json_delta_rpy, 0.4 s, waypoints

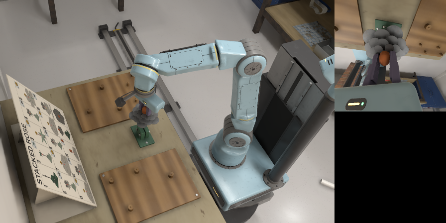R 441 -111 154, -1 1 -100, 37 -93 -1, 22. Camera 799 595 1166, -34 -51 -79, -90 41 11

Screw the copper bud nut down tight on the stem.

{"arm": {"position": {"x": -2.1, "y": 1.3, "z": -1.0}, "rotation": {"roll": -0.1, "pitch": 0.1, "yaw": -11.2}, "grip": 0.17}}
